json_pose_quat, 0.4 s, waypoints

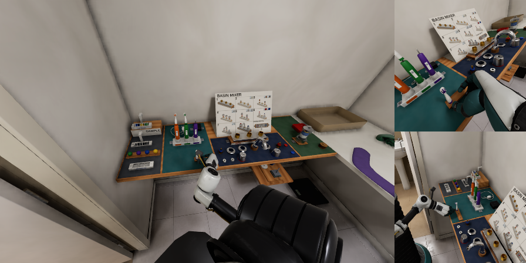R 370 -408 57, 77 -7 -64, -9 -100 0, 14, tips 15 27 125, 16 67 125, 6 43 74, -10 40 66, -21 39 59. Base. Head -44 39. Camera 61 -64 636, 55 -54 -64, -69 -72 1
{"arm": {"position": [0.370, -0.408, 0.057], "rotation": [0.019, 0.905, -0.041, 0.424], "gripper": 0.014, "thumb": [0.015, 0.027, 0.125], "index": [0.016, 0.067, 0.125], "middle": [0.006, 0.043, 0.074], "ring": [-0.010, 0.040, 0.066], "little": [-0.021, 0.039, 0.059]}, "base": [0.000, 0.000, 0.000], "head": [-0.767, 0.680]}

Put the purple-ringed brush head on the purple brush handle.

{"arm": {"position": [0.388, -0.409, 0.043], "rotation": [0.023, 0.906, -0.044, 0.421], "gripper": 0.011, "thumb": [0.015, 0.031, 0.124], "index": [0.015, 0.065, 0.125]}, "head": [-0.765, 0.680]}
